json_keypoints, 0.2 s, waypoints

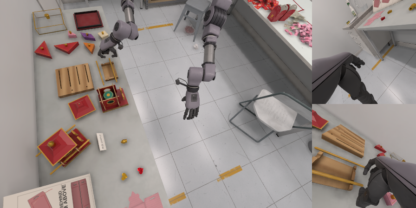R 233 -463 841, 0 0 -100, -2 -100 0, 21, tips 16 22 109, 23 72 110, 5 43 74, -11 40 66, -27 37 59. L 609 -14 814, 0 0 -100, -100 0 0, 96, tips 15 12 123, 26 -105 124, 5 -106 125, -16 -106 122, -40 -102 103. Base. Camera 916 -295 1570, -41 13 -90, 9 99 10
{"right": {"points": [233.4, -462.7, 960.5, 233.7, -442.1, 840.6, 232.7, -483.0, 840.5], "thumb": [15.6, 21.9, 108.6], "index": [23.2, 72.2, 109.7], "middle": [5.0, 43.3, 74.2], "ring": [-11.3, 40.1, 65.7], "little": [-27.0, 37.4, 59.0]}, "left": {"points": [609.1, -14.5, 934.3, 551.1, -14.5, 814.3, 667.1, -14.4, 814.3], "thumb": [15.0, 12.0, 123.1], "index": [25.9, -105.4, 124.4], "middle": [5.0, -106.2, 125.3], "ring": [-16.1, -106.3, 121.7], "little": [-39.7, -102.0, 103.2]}, "base": [0.0, 0.0, 0.000]}

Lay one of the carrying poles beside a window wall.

{"right": {"points": [233.4, -462.4, 960.2, 233.5, -443.4, 840.2, 232.8, -481.2, 840.2], "thumb": [15.5, 23.4, 108.1], "index": [22.3, 68.9, 109.2], "middle": [5.0, 43.3, 74.1], "ring": [-11.3, 40.0, 65.5], "little": [-27.2, 37.4, 58.9]}, "left": {"points": [609.3, -14.3, 933.3, 551.3, -14.3, 813.3, 667.3, -14.2, 813.3]}, "base": [0.2, -0.2, 0.000]}
